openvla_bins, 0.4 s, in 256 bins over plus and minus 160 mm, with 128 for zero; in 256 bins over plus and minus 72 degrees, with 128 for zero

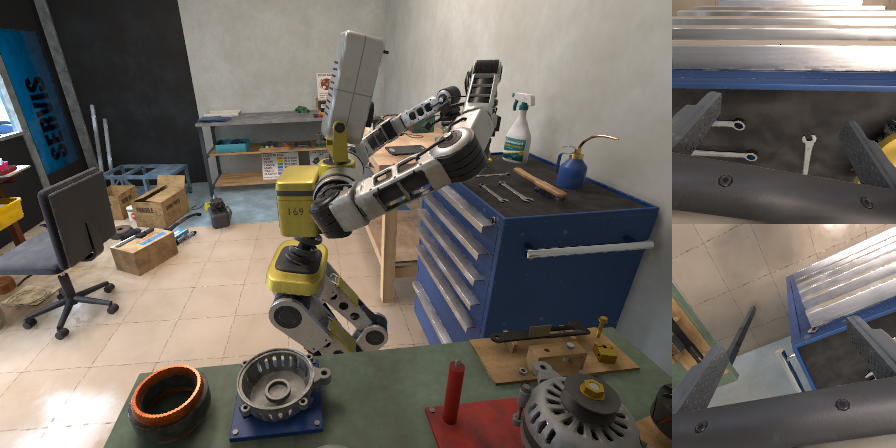R 359 -163 945, 3 91 42, 8 -43 90, 110. L 416 -231 1283, 22 90 39, 13 -42 90, 110. Base. Camera 594, -3 -91 -42

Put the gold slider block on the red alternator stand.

128 128 128 128 128 128 255 128 128 127 128 128 128 255 161 124 105
